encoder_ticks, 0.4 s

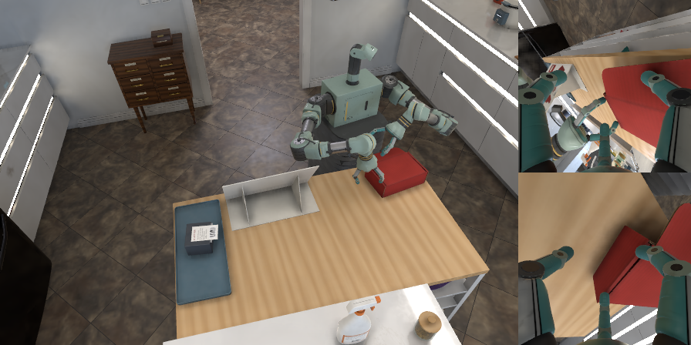R joints 95 42 -77 101 -114 113 115, 489 -162 86, 0 25 -97, 1 97 25, 101, tips 0 -58 147, 51 28 146, -51 29 146. L joints 74 25 -50 126 -117 96 163, 374 -43 130, 0 -71 -70, -11 70 -71, 119, tips 0 66 147, 59 -34 147, -59 -34 146. Torso joints 245. Base. Camera 1441 -966 1370, -67 19 -72, 35 93 -8
3124,2524,1175,3200,756,3336,3359,101,0,-58,147,51,28,146,-51,29,146,2885,2337,1484,3477,718,3140,3902,119,0,66,147,59,-34,147,-59,-34,146,245,0,0,2048

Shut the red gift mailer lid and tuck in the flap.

3118,2516,1156,3211,734,3333,3369,86,0,-58,147,45,20,148,-47,27,147,2816,2353,1458,3492,682,3101,3884,122,0,71,147,60,-34,147,-60,-34,146,244,0,0,2048
